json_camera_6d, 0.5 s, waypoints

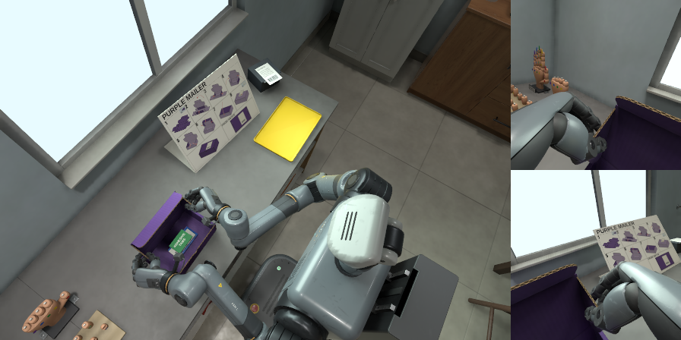R -228 114 1107, -79 27 55, -8 -94 34, 3, tips 20 38 123, 25 61 126, 6 53 125, -13 52 120. L -348 276 1018, -35 -33 88, 93 -23 28, 3, tips 19 -37 123, 25 -60 126, 6 -52 125, -13 -54 120. Camera 1232, 6 -44 -90
{"right": {"position": [-0.228, 0.114, 1.107], "rotation": [-0.607, -0.226, -0.762, -0.084, -0.935, 0.344], "gripper": 0.003, "thumb": [0.020, 0.038, 0.123], "index": [0.025, 0.061, 0.126], "middle": [0.006, 0.053, 0.125], "ring": [-0.013, 0.052, 0.120]}, "left": {"position": [-0.348, 0.276, 1.018], "rotation": [-0.112, -0.913, -0.391, 0.931, -0.234, 0.279], "gripper": 0.003, "thumb": [0.019, -0.037, 0.123], "index": [0.025, -0.060, 0.126], "middle": [0.006, -0.052, 0.125], "ring": [-0.013, -0.054, 0.120]}}

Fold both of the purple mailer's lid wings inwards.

{"right": {"position": [-0.235, 0.127, 1.103], "rotation": [-0.600, -0.228, -0.767, -0.089, -0.933, 0.348], "gripper": 0.000, "thumb": [0.016, 0.044, 0.121], "index": [0.024, 0.050, 0.122], "middle": [0.006, 0.050, 0.124], "ring": [-0.013, 0.051, 0.120]}, "left": {"position": [-0.341, 0.268, 1.026], "rotation": [-0.118, -0.913, -0.391, 0.933, -0.237, 0.272], "gripper": 0.000, "thumb": [0.017, -0.042, 0.121], "index": [0.024, -0.049, 0.122], "middle": [0.006, -0.051, 0.124], "ring": [-0.013, -0.054, 0.120]}}
